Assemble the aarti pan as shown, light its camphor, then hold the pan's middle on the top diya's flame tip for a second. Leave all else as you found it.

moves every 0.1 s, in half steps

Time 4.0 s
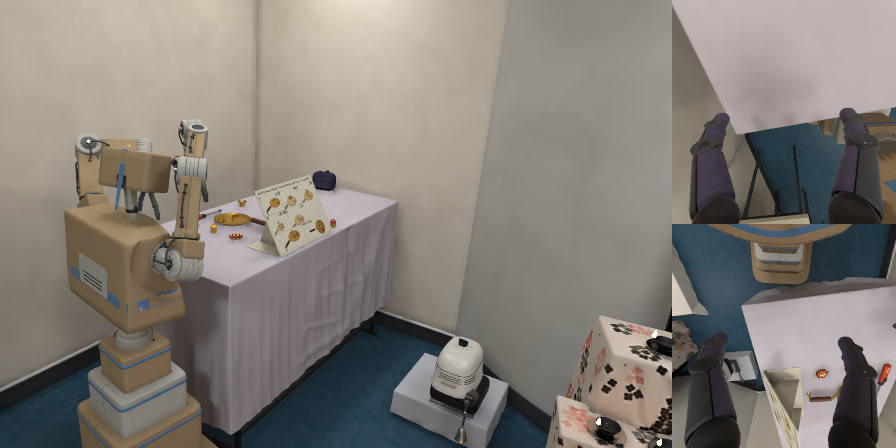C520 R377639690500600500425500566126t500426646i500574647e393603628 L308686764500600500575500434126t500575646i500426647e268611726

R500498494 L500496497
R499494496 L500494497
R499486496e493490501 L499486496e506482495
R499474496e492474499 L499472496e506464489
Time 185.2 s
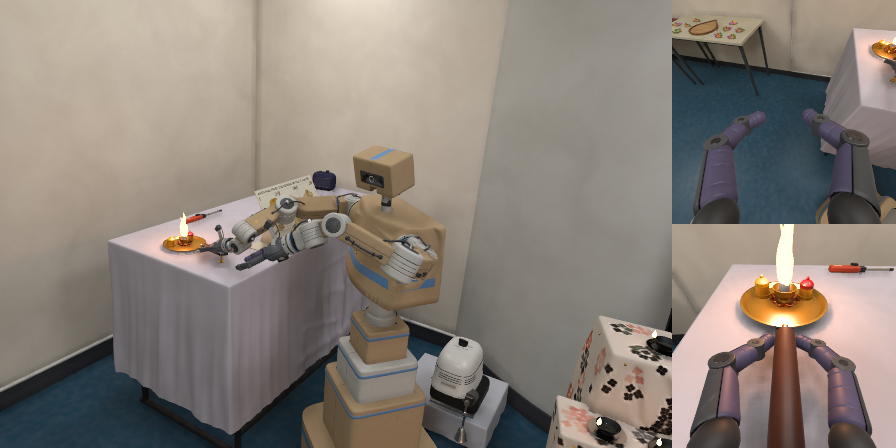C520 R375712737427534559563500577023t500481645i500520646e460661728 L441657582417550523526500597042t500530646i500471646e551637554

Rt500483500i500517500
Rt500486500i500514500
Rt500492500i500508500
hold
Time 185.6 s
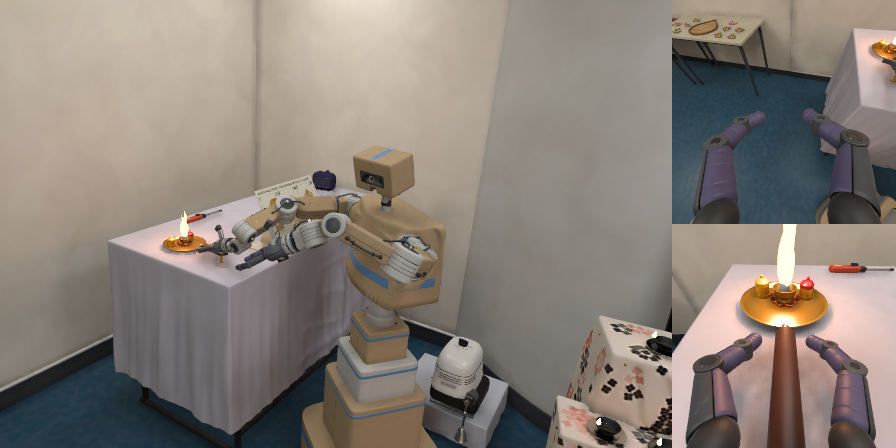C520 R375712737427534559563500578051t500466646i500534647e460661728 L441657582417550523526500597042t500530646i500471646e551637554

hold
hold
hold
hold
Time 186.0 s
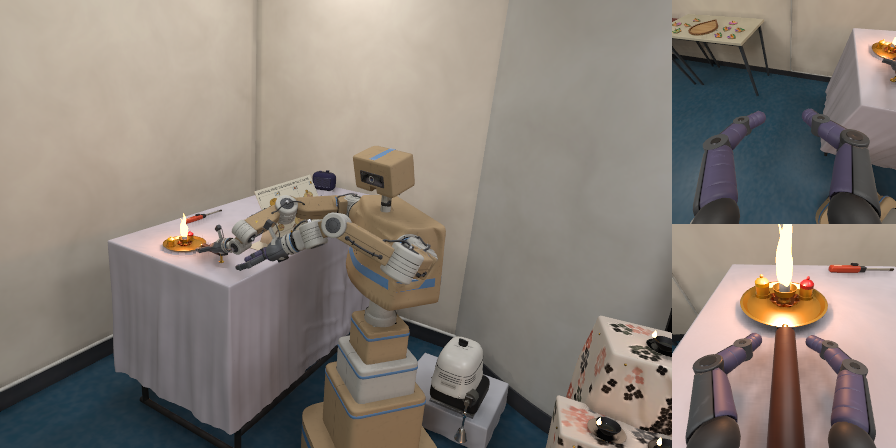C520 R375712737427534559563500577052t500466646i500534647e460661728 L441657582417550523526500597042t500530646i500471646e551637554

hold
hold
hold
R504494505500500500500
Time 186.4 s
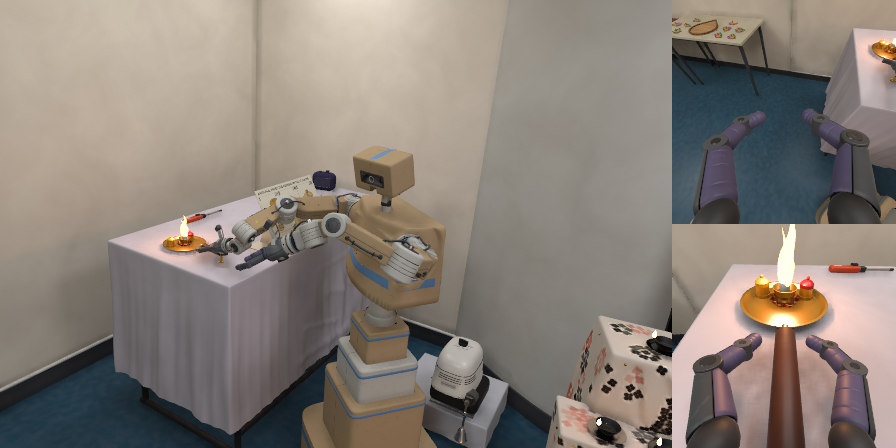C520 R375712737427534559563500578052t500466646i500534647e460661728 L441657582417550523526500597042t500530646i500471646e551637554

R504484505499500498500
R504472505
R504460505
R505454503
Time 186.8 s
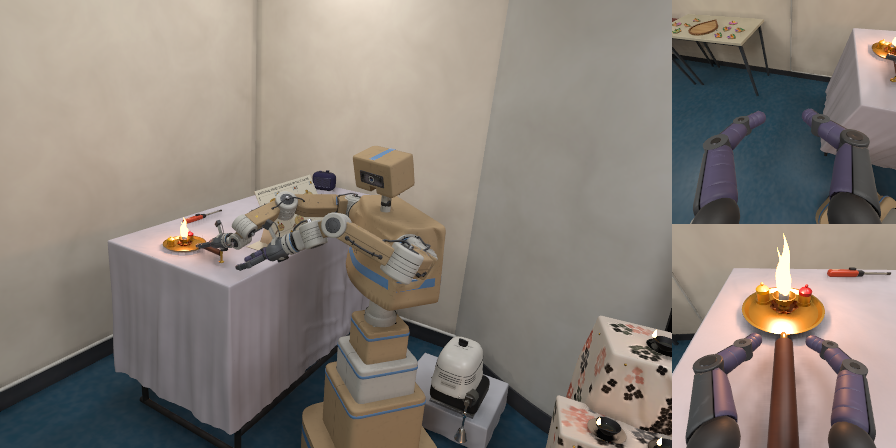C520 R375706738427535559563500578052t500466646i500534647e459658729 L441657582417550523526500597042t500530646i500471646e551637554

R505450503
R507448499t500496500i500504500
R515442493e514454483
R522436486e525436468
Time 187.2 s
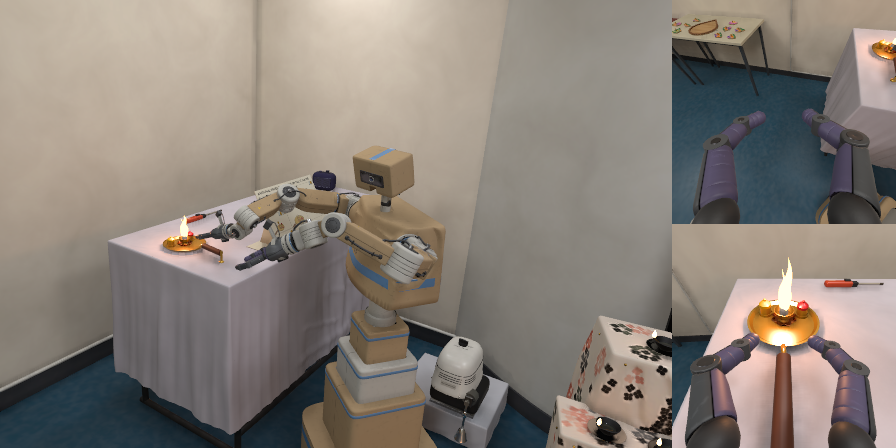C520 R377695736427535559563500578058t500462646i500537647e460650729 L441657582417550523526500597042t500530646i500471646e551637554

R530428482e531432465
R531434484e529444472
R523450490e523462477
R515470495e514482483
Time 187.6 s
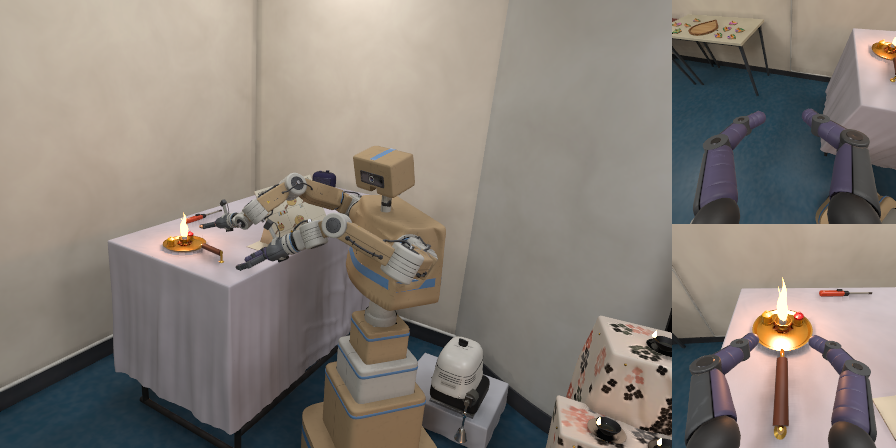C520 R382683732427535559563500578059t500462646i500537647e466636724 L441657582417550523526500597042t500530646i500471646e551637554

R507486499
hold
hold
hold
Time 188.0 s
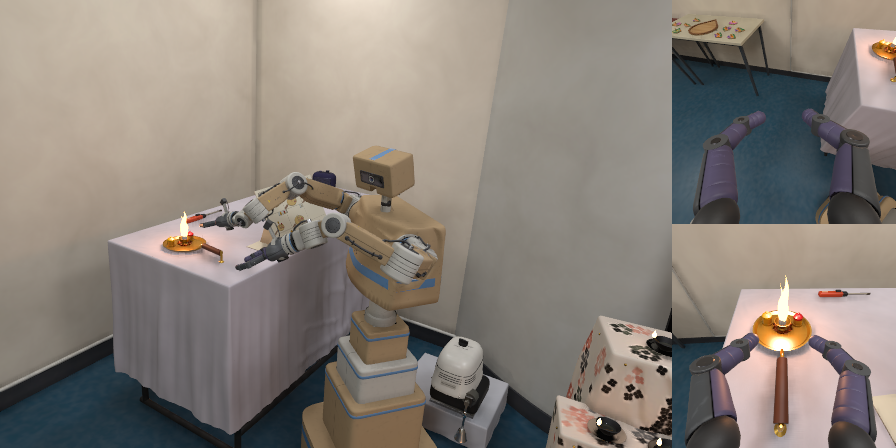C520 R382682732428535559563500577059t500462646i500537647e467635724 L441657582417550523526500597042t500530646i500471646e551637554

hold
hold
hold
R503500503
